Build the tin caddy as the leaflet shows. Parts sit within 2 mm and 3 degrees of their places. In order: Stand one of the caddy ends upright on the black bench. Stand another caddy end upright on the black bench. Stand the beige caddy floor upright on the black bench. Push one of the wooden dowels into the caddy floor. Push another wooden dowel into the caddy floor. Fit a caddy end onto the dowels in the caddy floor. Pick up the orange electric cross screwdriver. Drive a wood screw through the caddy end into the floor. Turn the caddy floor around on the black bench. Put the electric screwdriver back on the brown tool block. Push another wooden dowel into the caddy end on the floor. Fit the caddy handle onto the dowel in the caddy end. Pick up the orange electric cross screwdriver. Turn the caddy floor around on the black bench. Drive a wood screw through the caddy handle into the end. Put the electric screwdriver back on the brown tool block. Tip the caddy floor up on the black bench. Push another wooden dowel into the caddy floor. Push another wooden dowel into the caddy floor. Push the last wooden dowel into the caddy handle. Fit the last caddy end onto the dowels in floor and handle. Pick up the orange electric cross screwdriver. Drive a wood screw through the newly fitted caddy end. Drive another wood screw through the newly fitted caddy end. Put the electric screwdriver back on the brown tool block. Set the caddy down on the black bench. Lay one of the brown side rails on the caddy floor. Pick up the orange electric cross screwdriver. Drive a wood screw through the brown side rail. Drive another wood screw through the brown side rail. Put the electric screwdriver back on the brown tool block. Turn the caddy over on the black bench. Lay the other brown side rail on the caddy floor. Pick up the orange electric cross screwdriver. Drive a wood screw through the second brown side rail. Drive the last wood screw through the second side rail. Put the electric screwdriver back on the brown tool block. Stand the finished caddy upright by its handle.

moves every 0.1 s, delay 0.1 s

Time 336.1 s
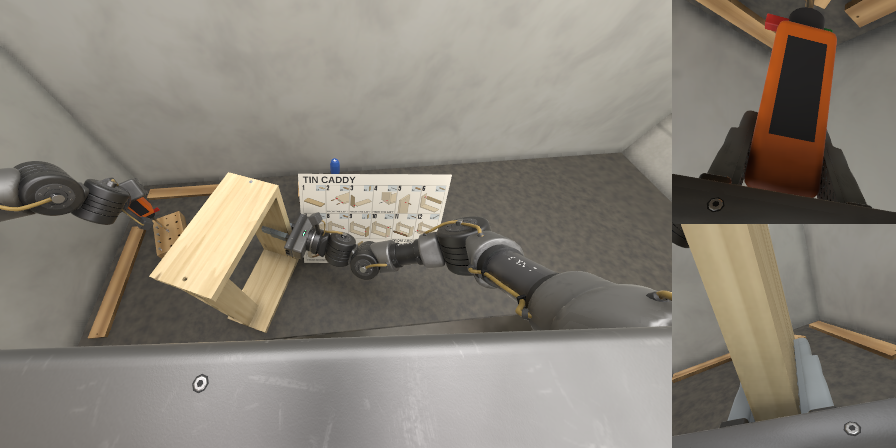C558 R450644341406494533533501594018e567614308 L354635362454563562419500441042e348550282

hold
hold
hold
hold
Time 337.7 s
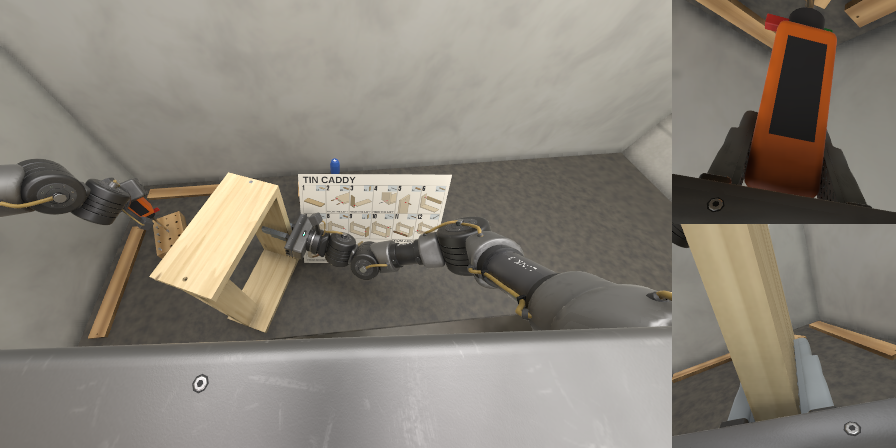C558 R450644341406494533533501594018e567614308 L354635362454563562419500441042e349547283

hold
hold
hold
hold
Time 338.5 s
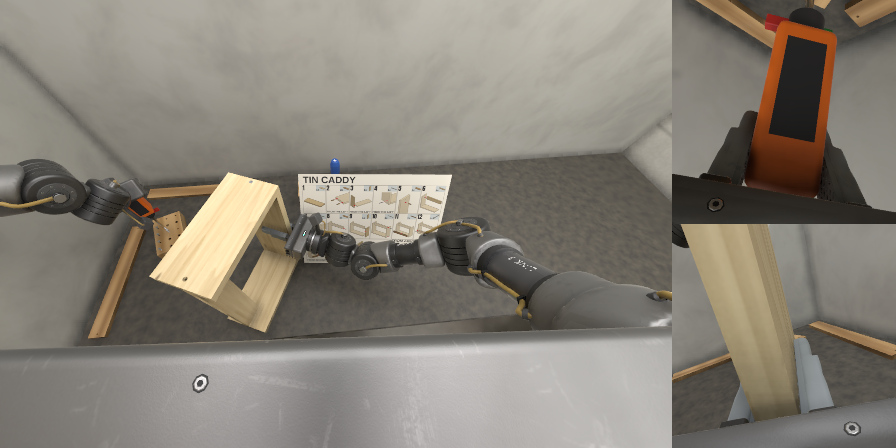C558 R450644341406494533533501594018e567614308 L354635362454563562419500441042e349547283

L499500500
L499496500
L499487500e495500491
L500476500500501499500e492500484
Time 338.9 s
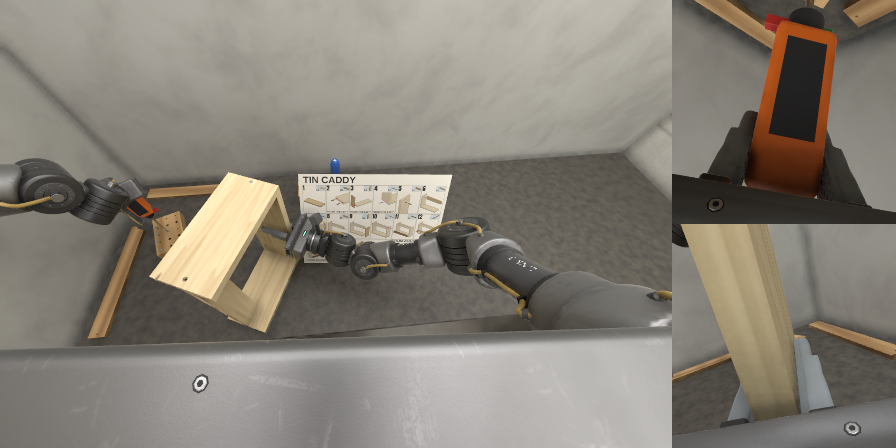C558 R450644341406494533533501594018e567614307 L354633362454564562419500441042e348547281

Re500501499 L504468500499503499500e492500482
L511464500500506500500e491499481
L528462500500514500500
L546464499499522500500
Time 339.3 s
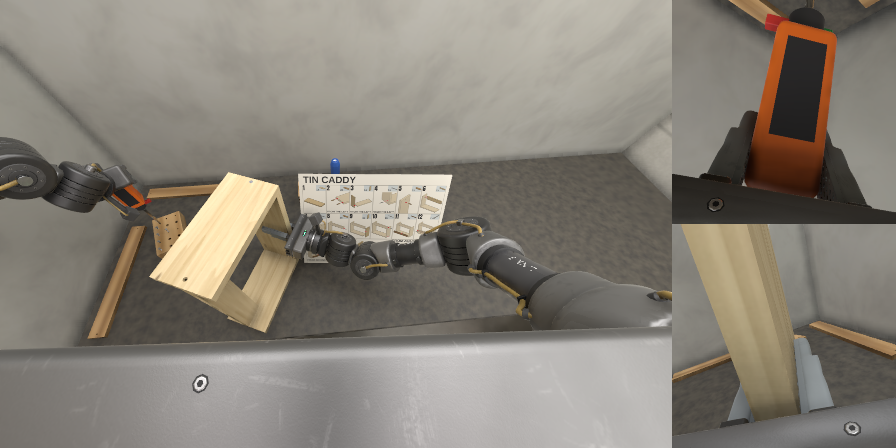C558 R450644341406494533533501594018e567614308 L359620362461565566414500449042e345546274

L558463499499528499500
L563463498499531499500
L565462497499533499500
L566462496499533499500
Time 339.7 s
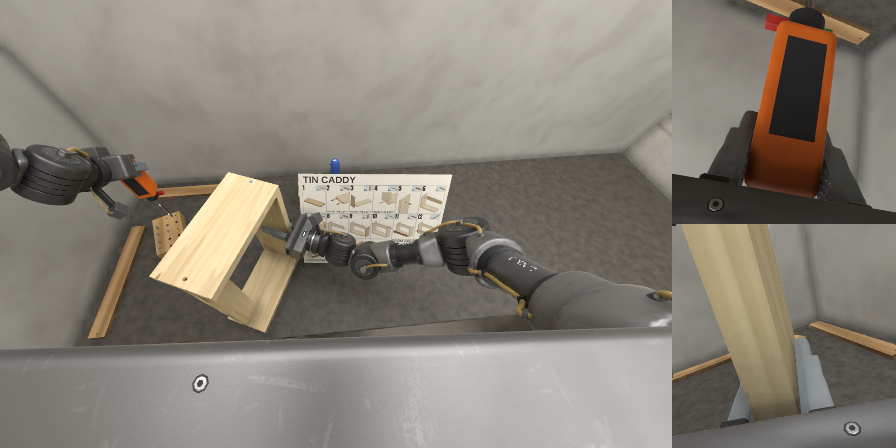C558 R450644341406494533533501594018e567614308 L382605360491566574401500487042e342543268

L563462494499533499500e500487497
L561459491499534499500e500486497
L553454484499536499500e499486492
L546449476499538499500e497489487
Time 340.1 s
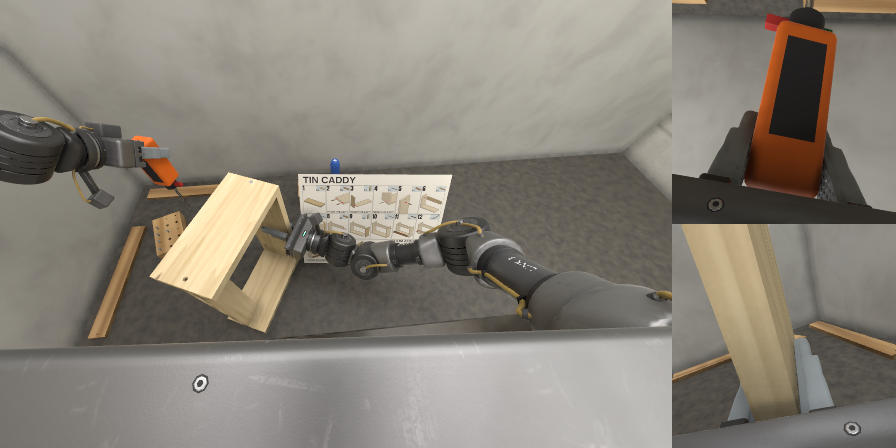C558 R450644341406494533533501594018e567614307 L406589356525567569406501533042e342539266

L541445470500540498500e498487486
L537445466500540498500
L532446461500539499500
L527449456500538499500
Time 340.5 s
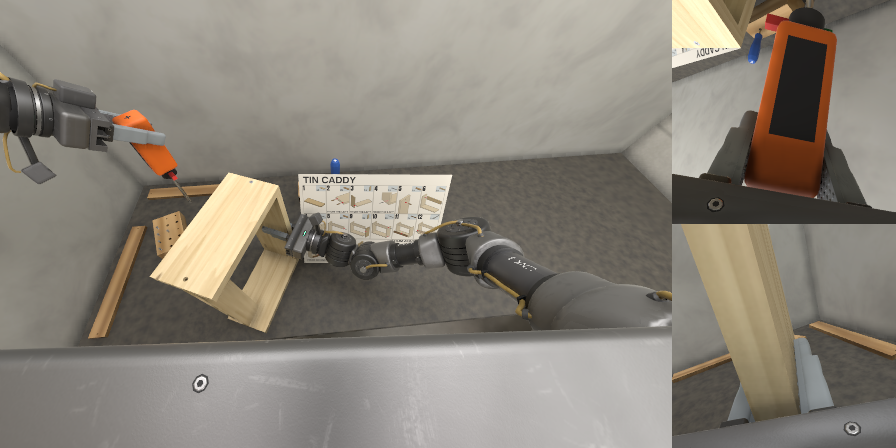C558 R450644341406494533533501594018e567614308 L420568342558567546436503577042e342533262

L525449451501538499500
L523450449501538498500
L525451450500538498500
L526453451500538499500e510473514
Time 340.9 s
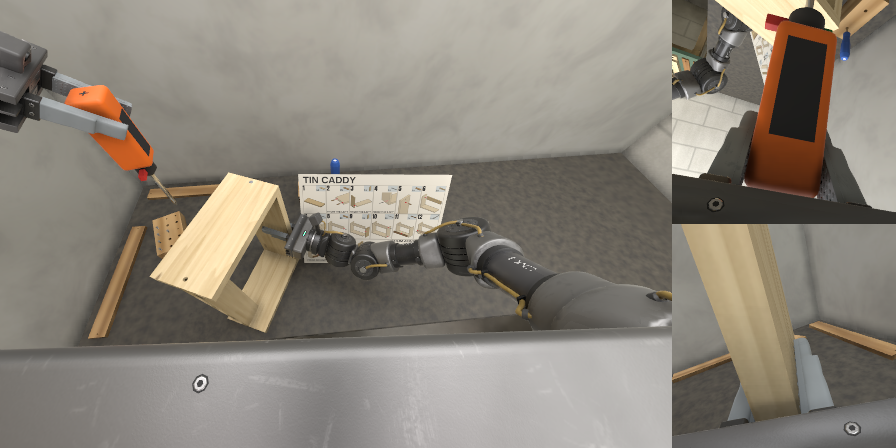C558 R450644341406494533533501594018e567614308 L429548322574566512482502598042e343528263

L527456449500539499500e512471516
L524462445501540499500e513474516
L518479439501540498500e509485512
L511497436500539498500e504495507
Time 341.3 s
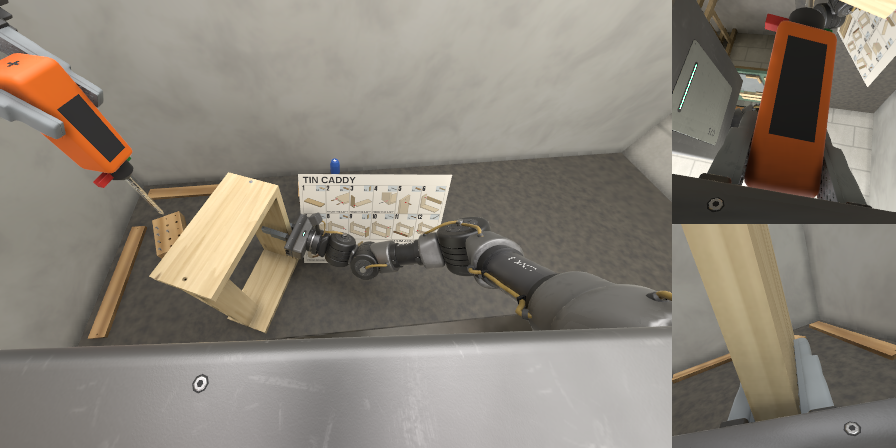C558 R450644341406494533533501594018e566614307 L438534300571565474534501594042e347518269

L505513446500532499500
L502520462500523499500
L501520481500512499500
L500516493
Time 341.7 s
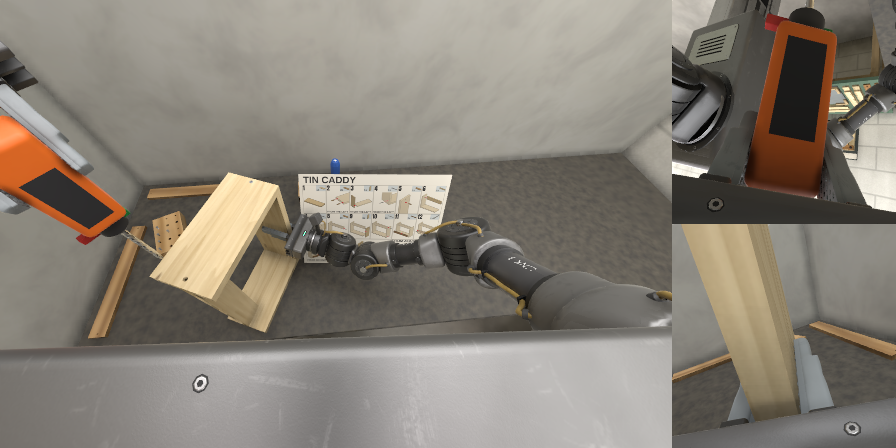C558 R450644341406494533533501594018e567614308 L440541283559564452563500578042e347520270

L500509500
hold
hold
hold
L493505510499496500500
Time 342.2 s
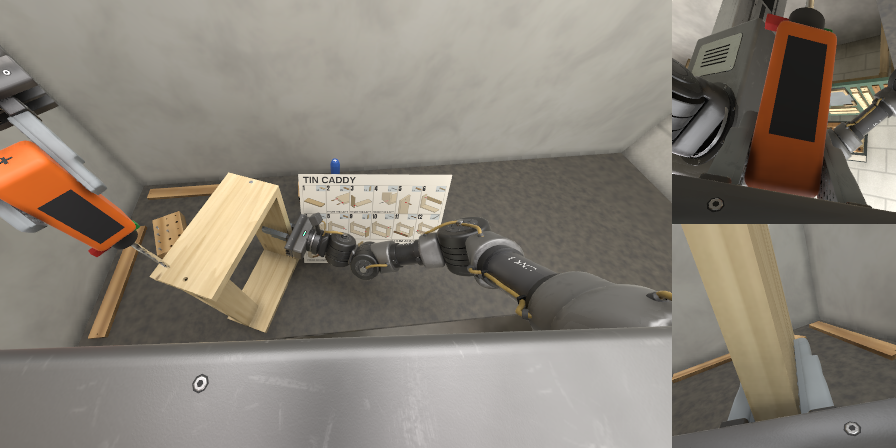C558 R450644341406494533533501594018e567614308 L439543283559564452563500577042e347521270

L484512522499492500500
L473520537500487500500
L466525546501484501500
L461528551500481501500
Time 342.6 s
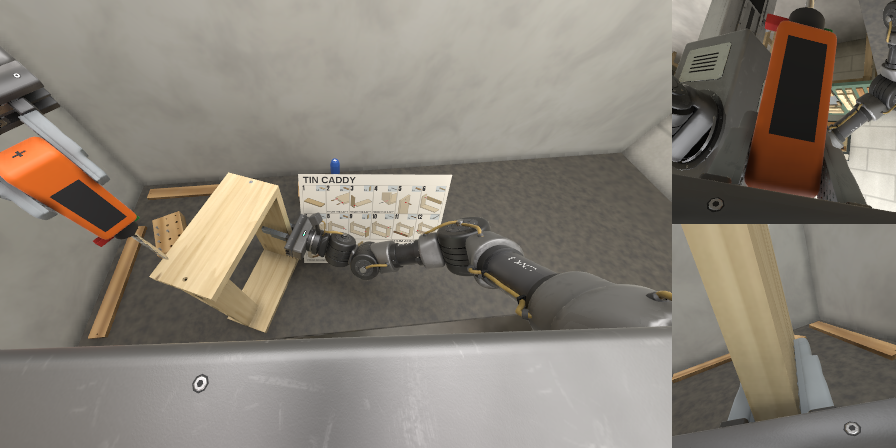C558 R450644341406494533533501594018e567614308 L432549293565564459553500585042e346524268

L460529552500481501500e497506497
L460530553500481501500e498506500
L460529553500481501500e499506503
L460530551500480501500e499509504
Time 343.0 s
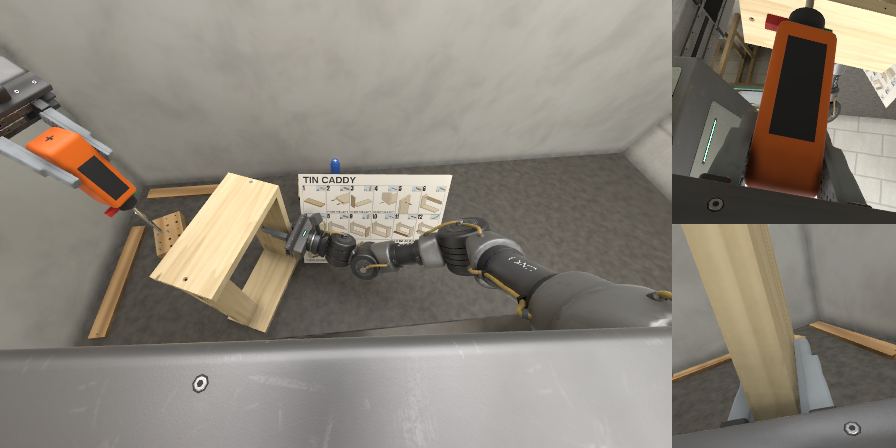C558 R450644341406494533533501594018e567614308 L417561314573564477529500596042e345527268

L460532550500480501500e499511505
L459537547500479500500e498513502
L458539544500479500500
L457540542501478500500
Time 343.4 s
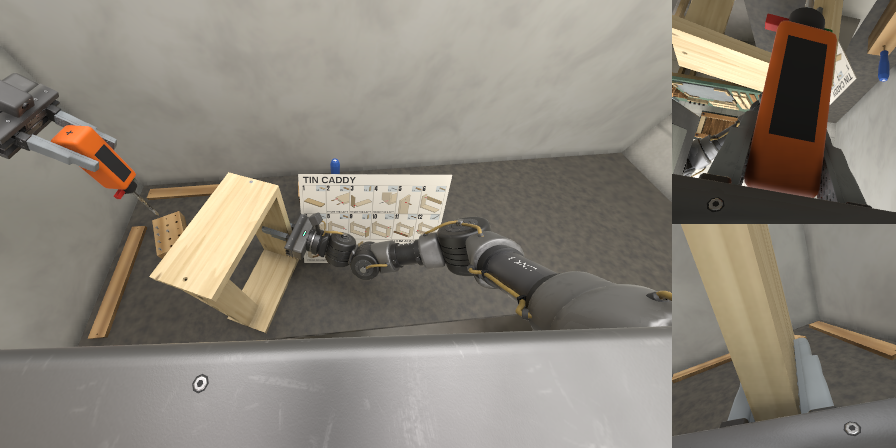C558 R450644341406494533533501594018e567614307 L401574334577564498502501600042e345531270

L456541541501478501500
L457545537500476501500
L459548533500474501500
L460553527500472500500
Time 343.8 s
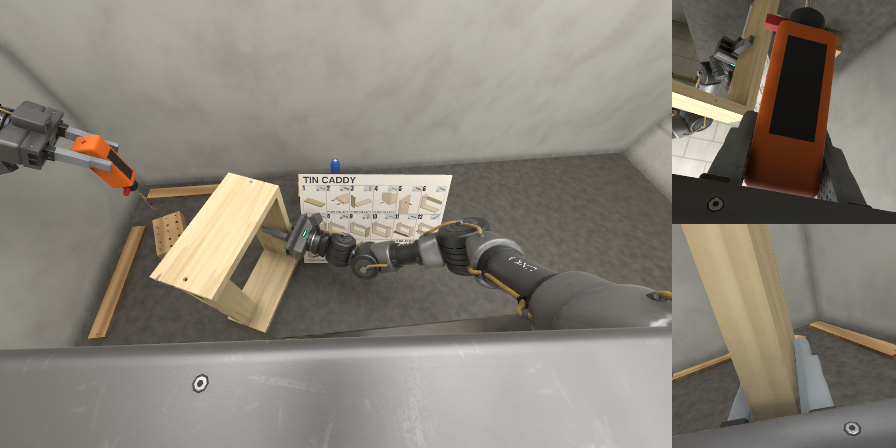C558 R450644341406494533533501594018e567614307 L384592349574564521472501596042e343540269

L460555522501470500500
L460557519501469500500
L462556517500470500500
L469551514500476500500
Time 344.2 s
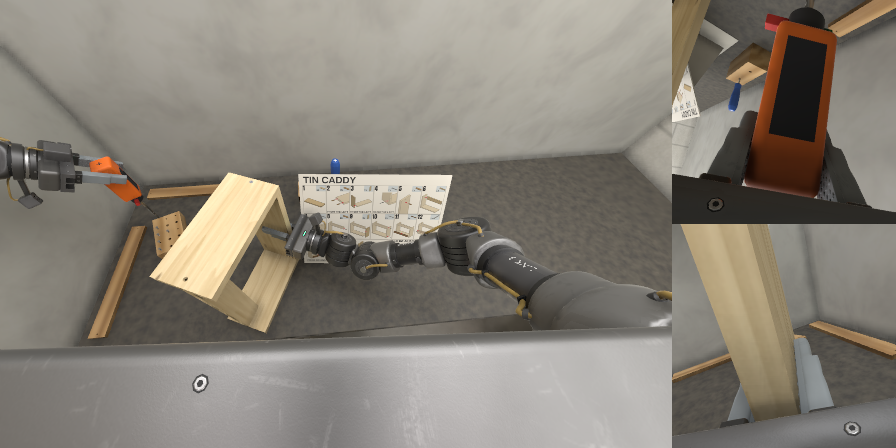C558 R450644341406494533533501594018e567614308 L369614358560564548437500578042e341550263

L478544510500483500500
L489533506501490500500
L496521502e501505506
L500509501500499500500e501502505
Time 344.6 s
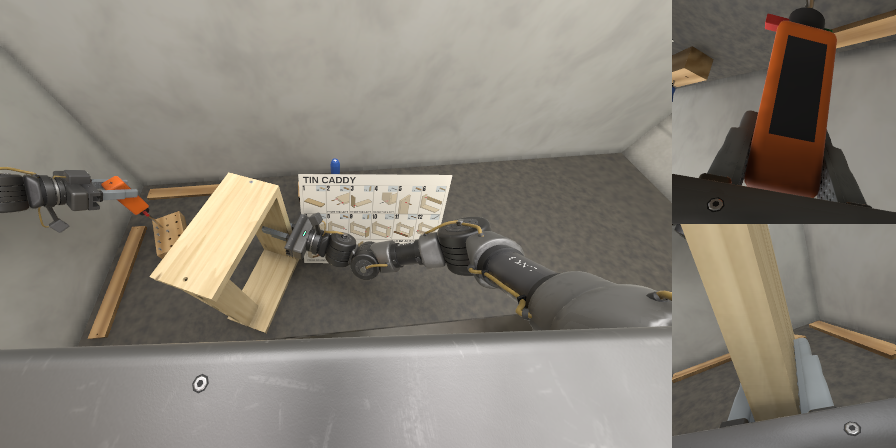C558 R450644341406494533533501594018e567614307 L361631362549564559423500563042e342555264

Le500500504
L501500500
hold
hold
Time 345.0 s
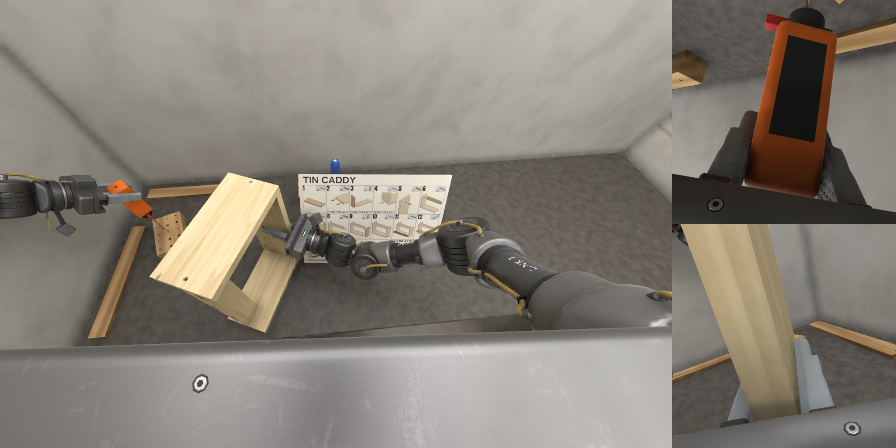C558 R450644341406494533533501594018e567614308 L361633362549564559422501563042e342555265

hold
L500501501
L500503501
L501504502
L501505501
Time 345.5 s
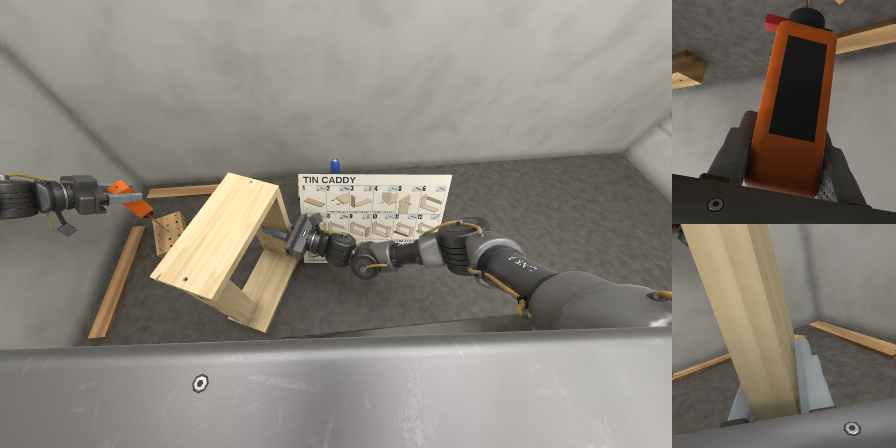C558 R450644341406494533533501594018e567614308 L361634362549564559422501563042e342556265

L501505501
L500505500
hold
hold
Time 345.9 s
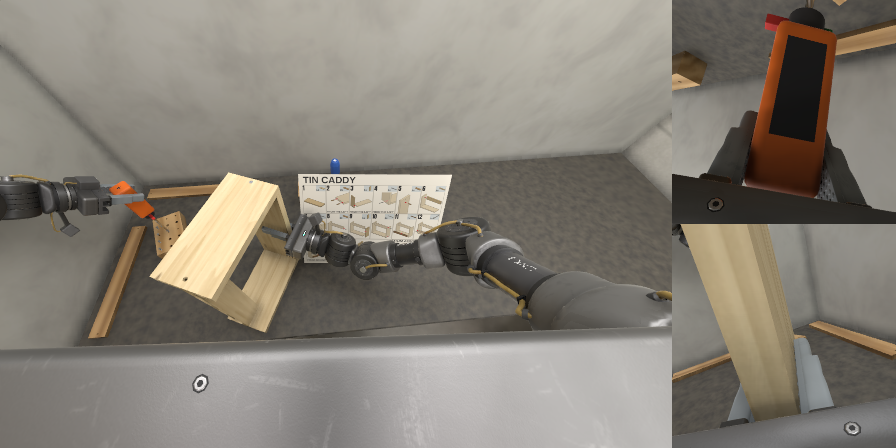C558 R450645341406494533533501594018e566614308 L361634363549564559422500563042e342557266

hold
hold
hold
hold
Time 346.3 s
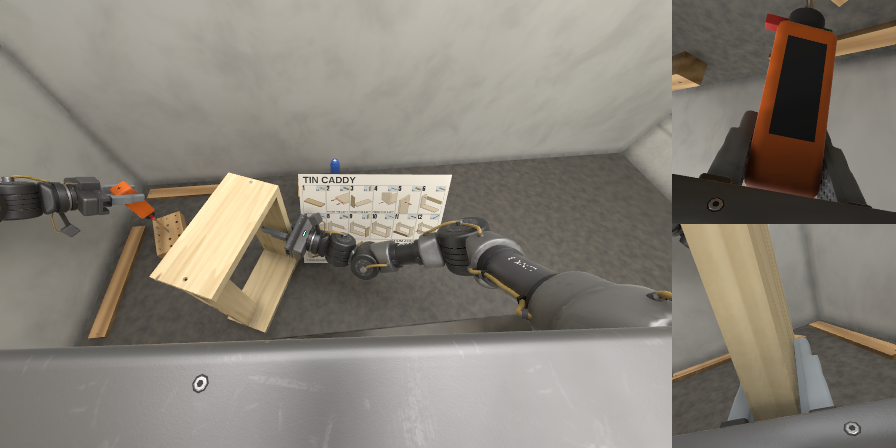C558 R450644341406494533533501594018e567614308 L361635363549564559422500563042e342557266

L500503500
hold
hold
hold
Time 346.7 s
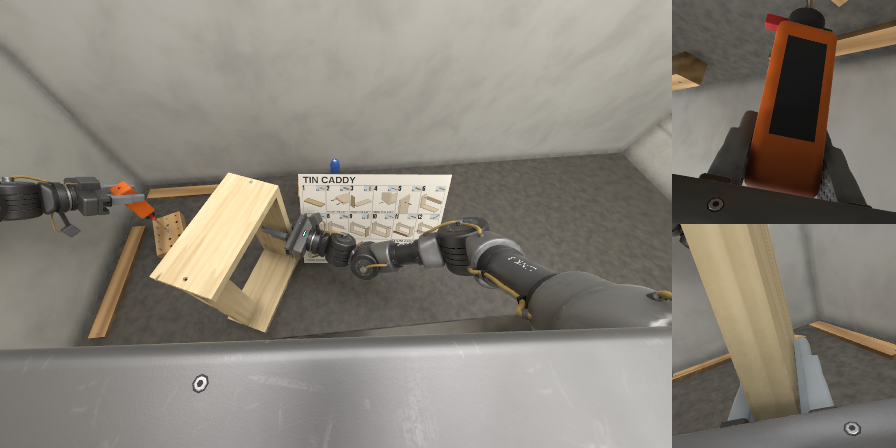C558 R450644341406494533533501594018e567614308 L361635363549564559422500563042e342557266

hold
hold
hold
hold
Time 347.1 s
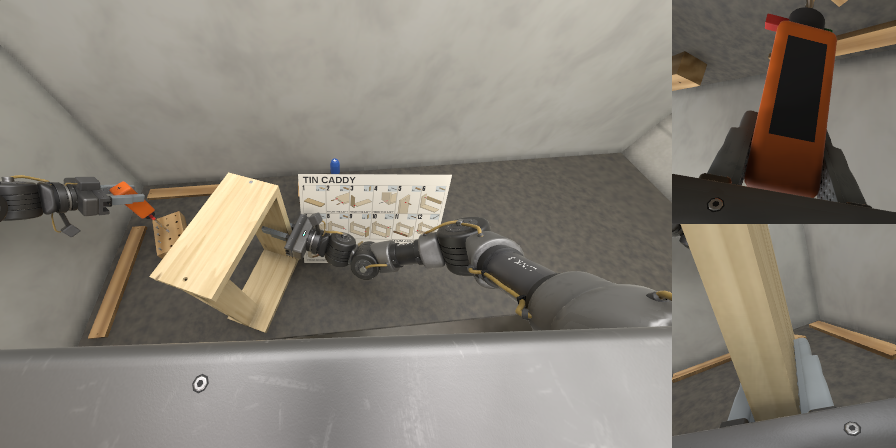C558 R450644341406494533533501594018e567614308 L361635363549564559422500563042e342557266

hold
L500501500
L500497500
L499491500
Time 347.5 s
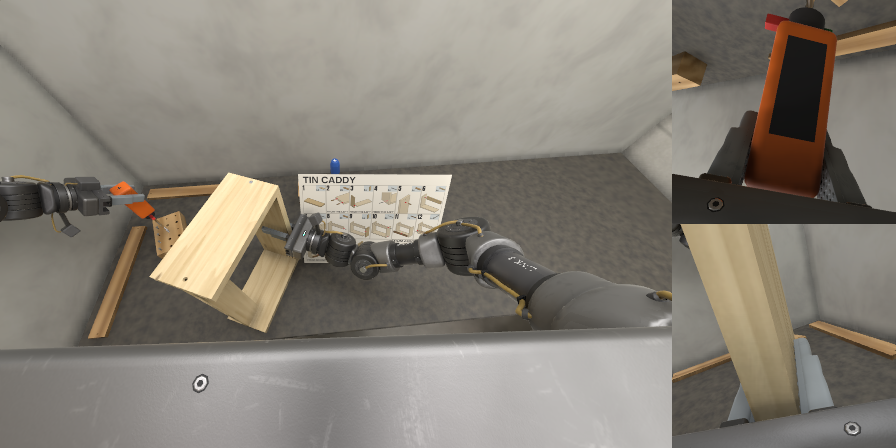C558 R450644341406494533533501594018e567614308 L361635362549564559422500563042e342556266

L499482500
L500473500
L500467503500501500500
L500465517500505500500
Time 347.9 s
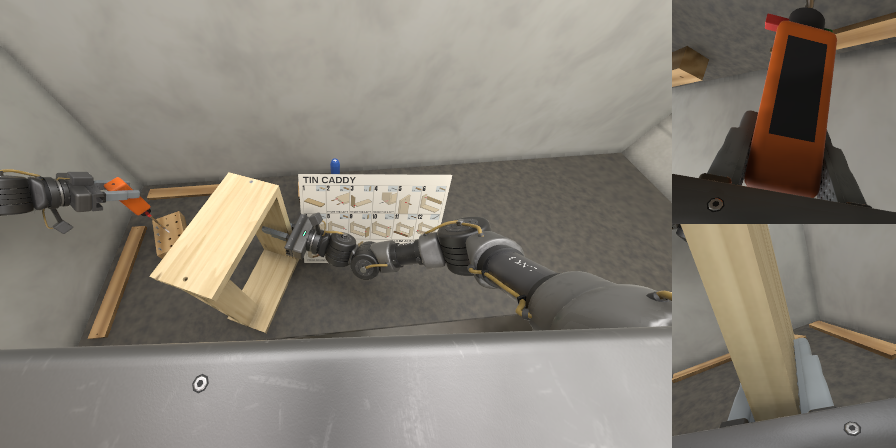C558 R450644341406494533533501594018e567614308 L361627362549564559422501563042e341553263

L502467532500509500500
L504467546500513500500
L508465549500515500500
L517456540501515500500
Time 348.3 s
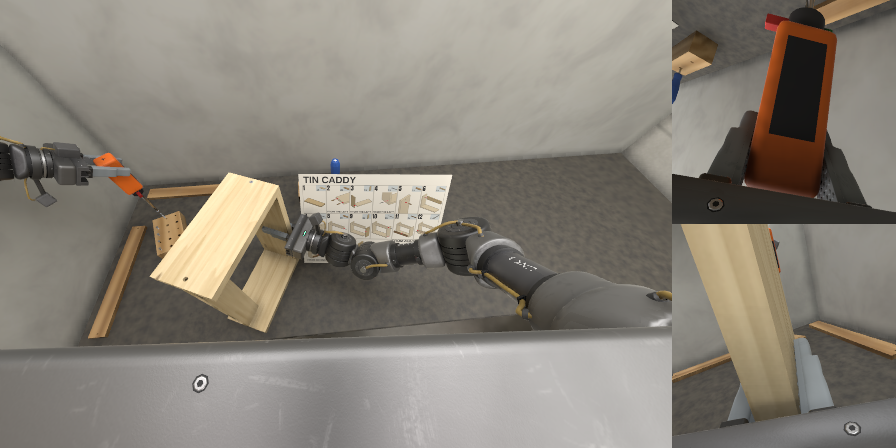C558 R450644341406494533533501594018e567614307 L362612377558564550434501575042e349549282

L525451525501515501500e526470541
L532448503500516500500e514463518
L537449485500517500500e505463500
L540453472500516500500e495467485
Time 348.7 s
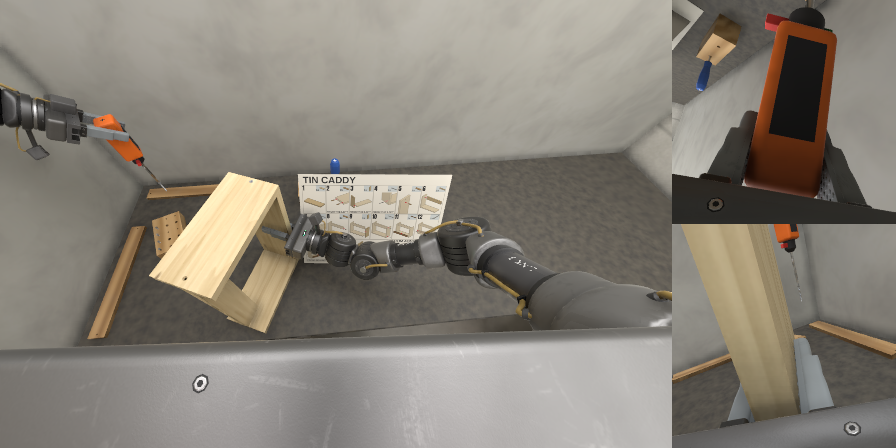C558 R450644341406494533533501594018e567614307 L372595382566564539449501586042e355535292

L540456465500516500500e493471480
L541457462500517499500e494473480
L541457462500517499500e497475483
L541458462500517500500e499476485
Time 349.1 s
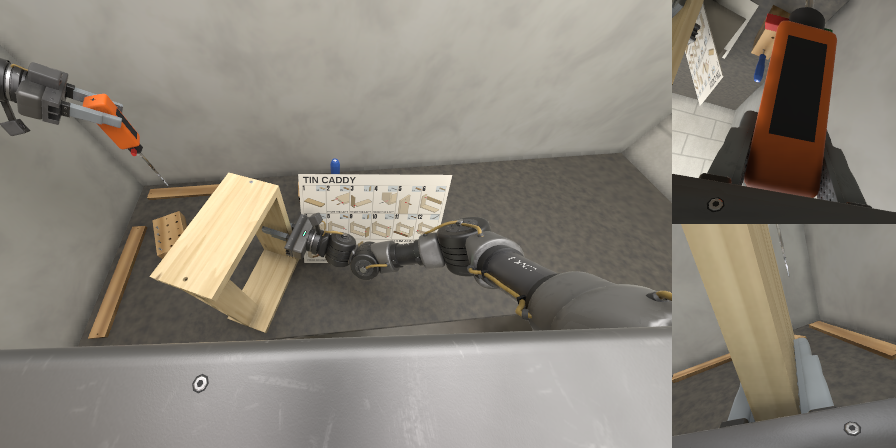C558 R450645341406494533533501594018e567614308 L388577368573564524469500595042e353525284

L541457462500517500500e501475486
L540458462500517500500
L539458462500516500500
L540458462500516499500
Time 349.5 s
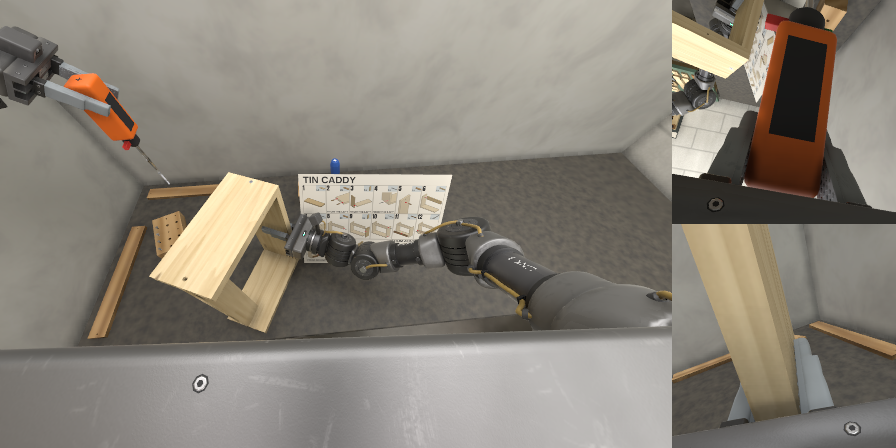C558 R450644341406494533533501594018e567614308 L404560353576564507491500600042e353515279

L540457462500517499500
L540457463500517500500
L539457462500517500500
L539459461499516500500
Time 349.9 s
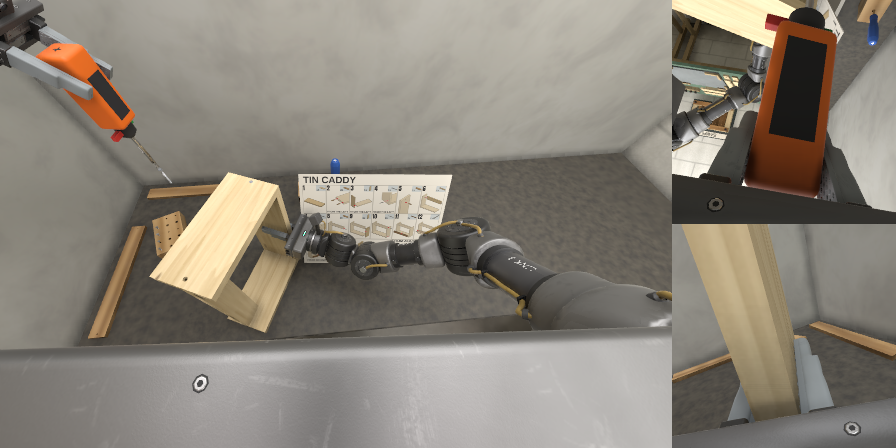C558 R450644341406494533533501594018e567614308 L419543338576564490513500599042e356507277

L538461458499516500500
L535468453500517499500e502491494
L531476447500517499500e496500492
L525488440500517499500e489512491
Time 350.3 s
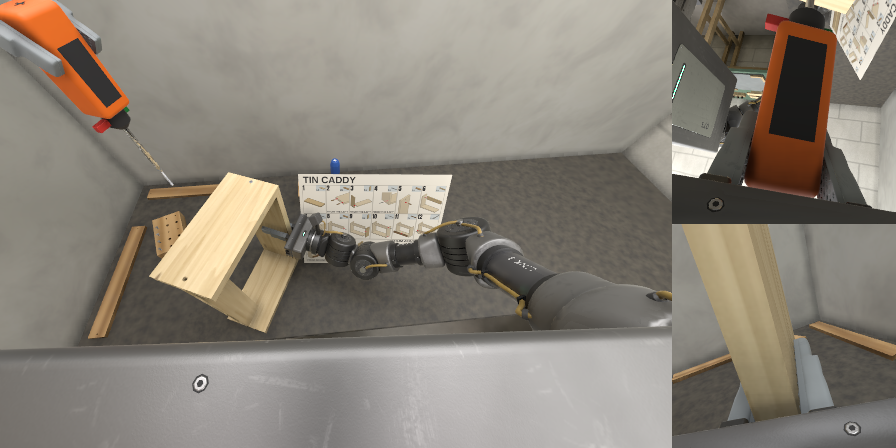C558 R450644341406494533533501594018e566614307 L433530320572564473535500594042e357503275

L518500436500516500500e484521489
L511512435500516499500e480528486
L505520438500516499500
L502526452499513499500
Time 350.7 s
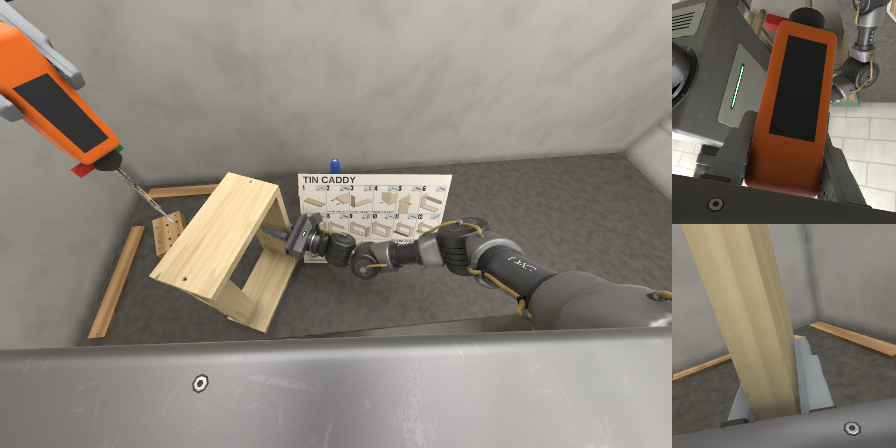C558 R450644341406494533533501594018e567614307 L440531294564564458555500584042e350513270

L500528468499508500500
L500523485500504500500
L501517495
L501509499
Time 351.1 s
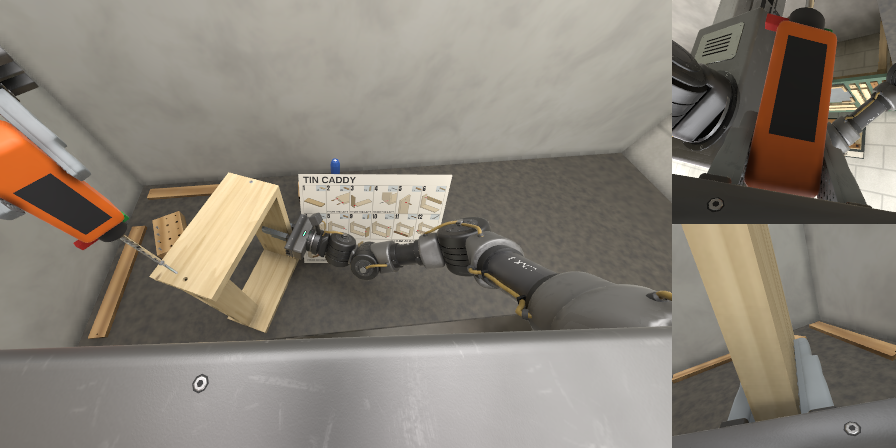C558 R450644341406494533533501594018e567614307 L439541283560564451563500578042e347519268

hold
hold
hold
L500501501
L501503501
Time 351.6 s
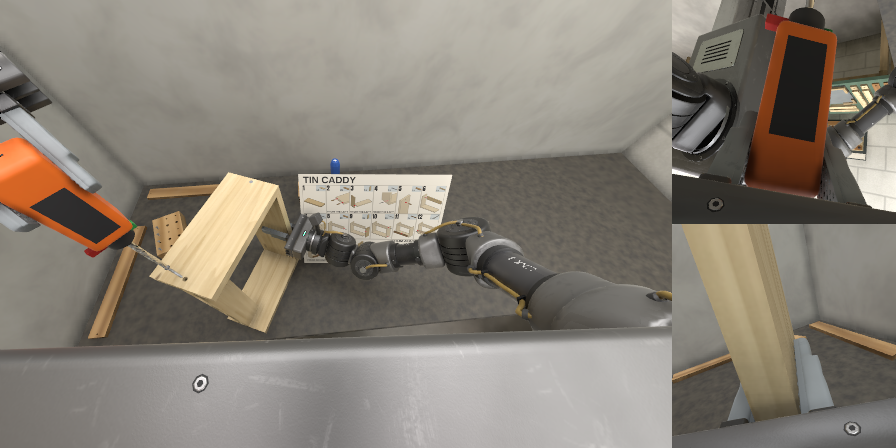C558 R450644341406494533533501594018e567614308 L440542283560564452563500578042e347519268

L501506501499500500500
L501507501
L500506501
L500504500
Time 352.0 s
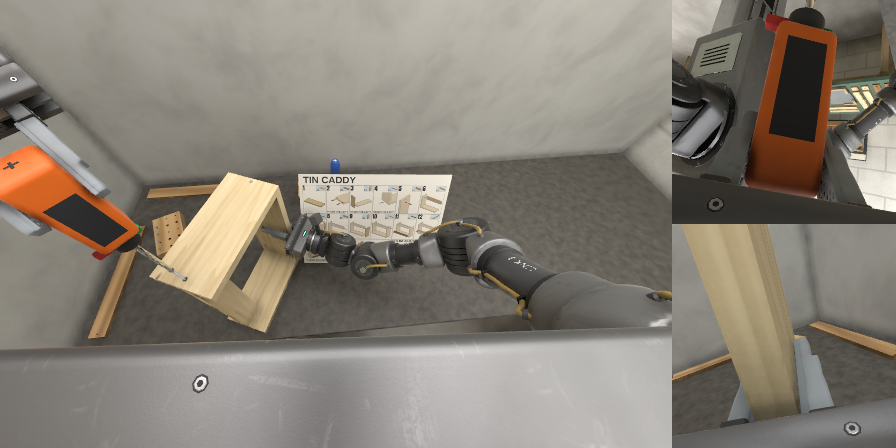C558 R450644341406494533533501594018e567614307 L440545283560563451563500578042e347520268

L500502500
hold
hold
hold
L500504500
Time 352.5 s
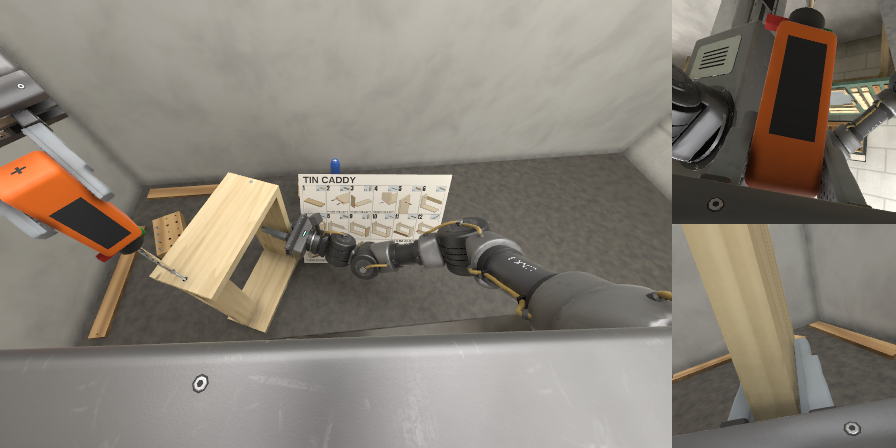C558 R450644341406494533533501594018e567614307 L440546283560563451563500578042e347521268

L500508500
L500508500
L500504501
L501502501
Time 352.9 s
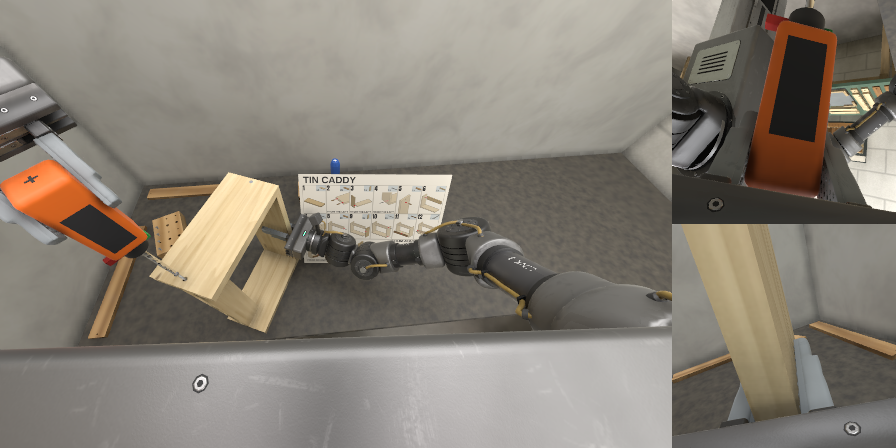C558 R450644341406494533533501594018e567614307 L440549283560563451563500578042e347522269

hold
L500500500
L500500500
hold
L500501500
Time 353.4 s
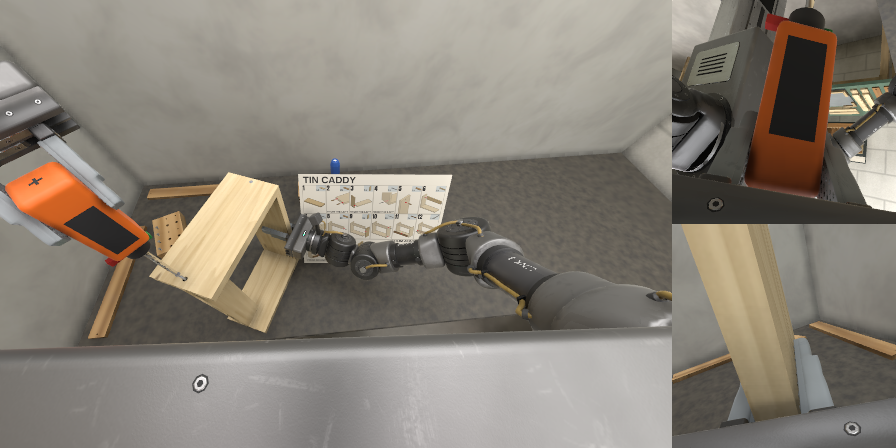C558 R450644341406494533533501594018e567614307 L440549283560563451563500578042e347522269

hold
hold
L500500501
L500501501
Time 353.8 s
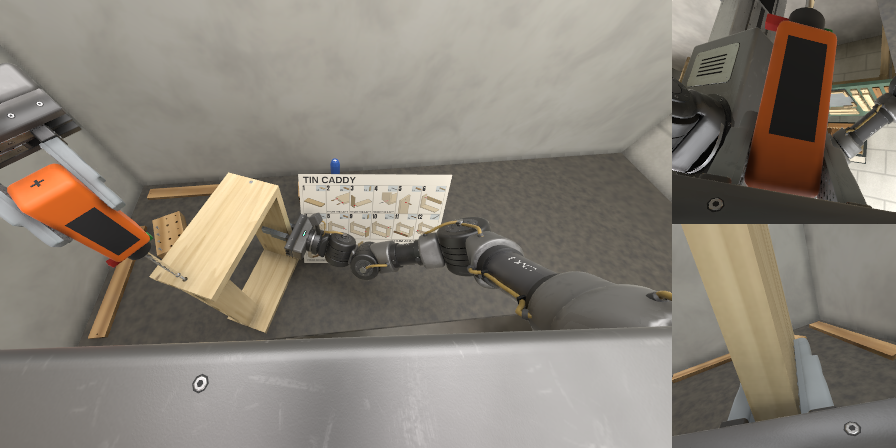C558 R450644341406494533533501594018e567614308 L440549283560563451563500578042e346522269

hold
hold
L501502500
hold
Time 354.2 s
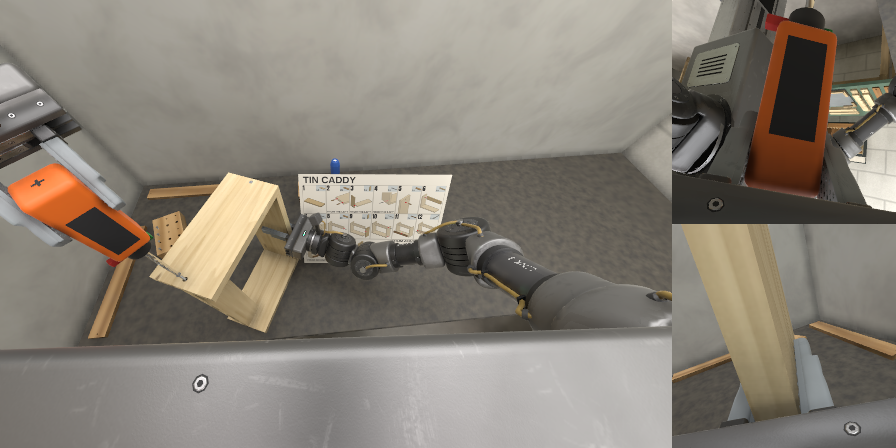C558 R450644341406494533533501594018e567614308 L440549283560563451563500578042e346522269

L500503500
hold
L500504501
hold
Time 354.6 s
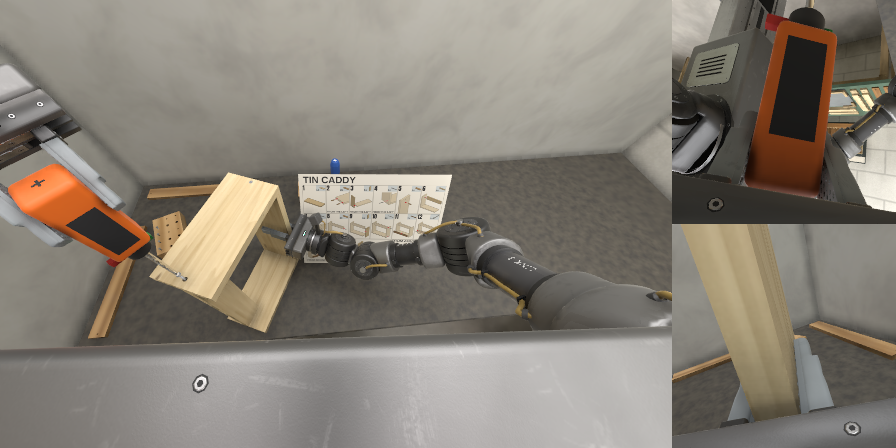C558 R450644341406494533533501594018e567614308 L440550283560563451563500578042e346522269

hold
L500504500
L500504500
L500505500
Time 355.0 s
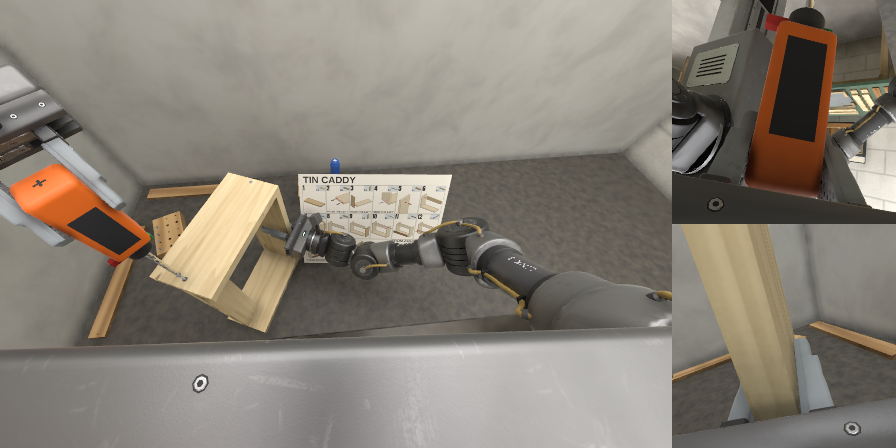C558 R450644341406494533533501594018e567614308 L440550283560563451563500578042e346522269

hold
hold
L501505501
hold
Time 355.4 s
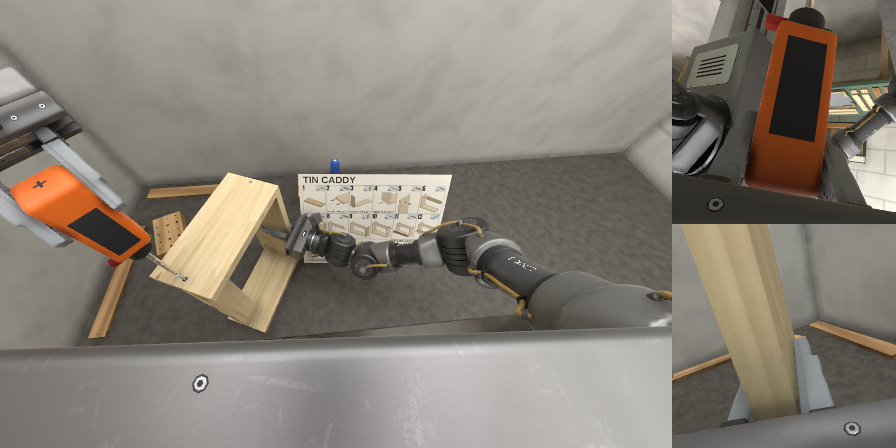C558 R450644341406494533533501594018e567614308 L440550283560563451563500578042e346522269

hold
hold
L500504500
hold
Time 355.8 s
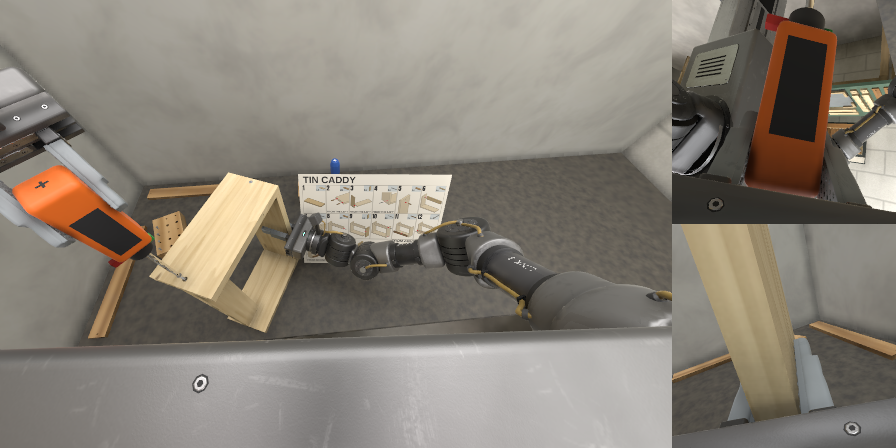C558 R450644341406494533533501594018e567614308 L440550283560563451563501578042e346522269

hold
hold
hold
L501504500
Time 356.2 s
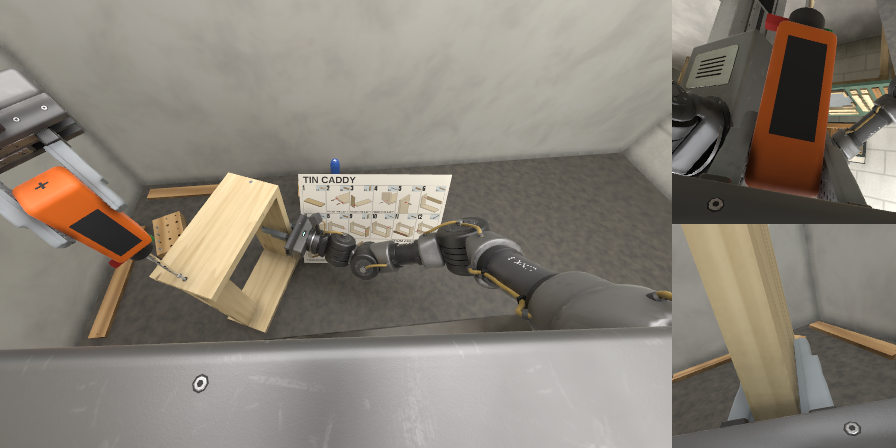C558 R450644341406494533533501594018e567614308 L440550283560563451563500578042e346522269

hold
L500505501
L500505501
hold
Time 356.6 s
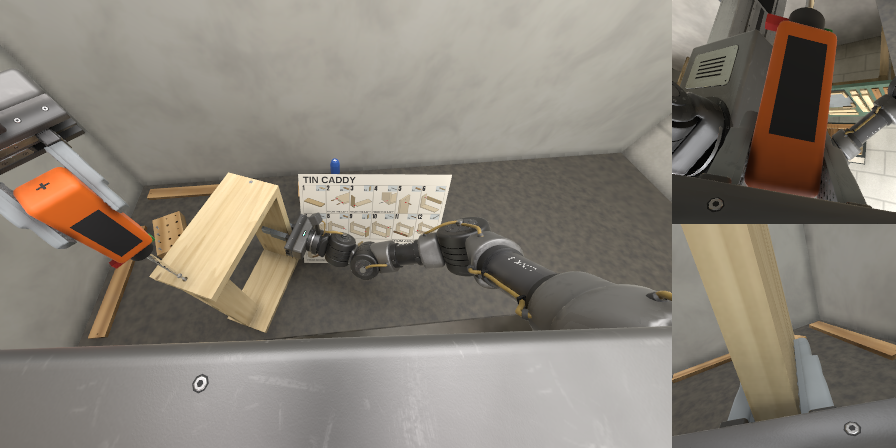C558 R450644341406494533533501594018e567614308 L440551283560563451563500578042e346523269

hold
L501505500
L501506500
hold
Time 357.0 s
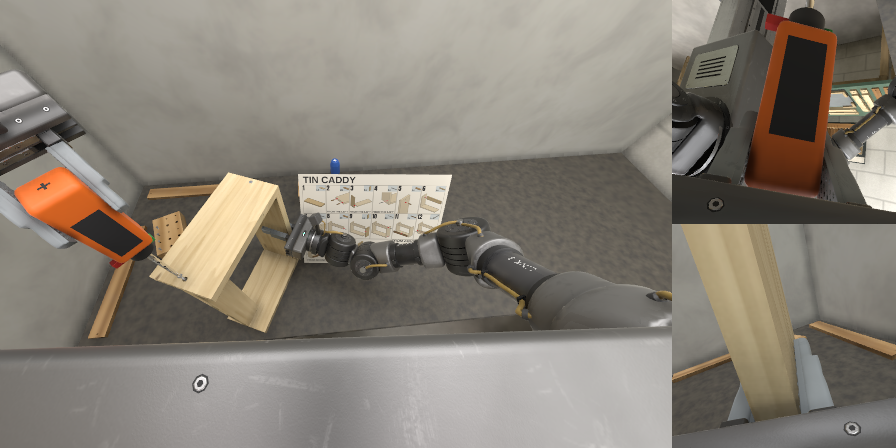C558 R450644341406494533533501594018e567614308 L440551283560563451563501578042e346523269

hold
L500506501
hold
L500506500
